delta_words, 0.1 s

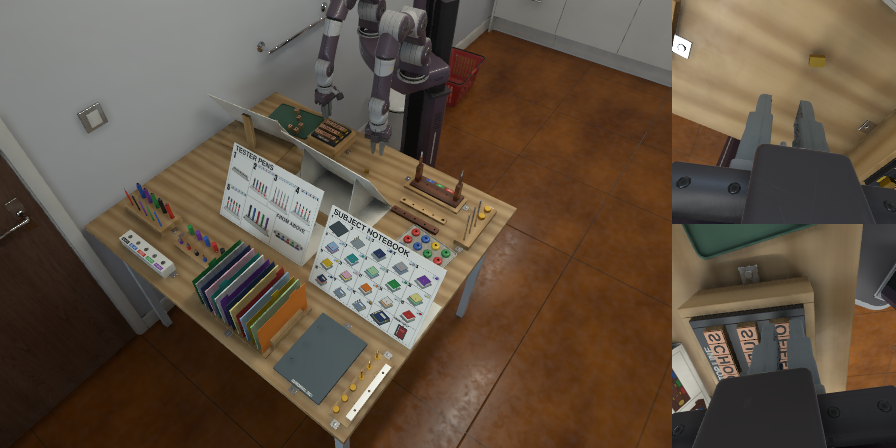R -79 1306 1699, 0 100 -1, 58 1 81, 11. L 127 1305 1456, 1 100 1, -94 1 34, 23. Base. Camera 1420, -2 77 64, 100 3 0

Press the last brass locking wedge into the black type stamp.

R left 33 down 9 away 53 tipaway 1 ccw 2 L left 33 down 39 near 2 ccw 5 tipleft 1
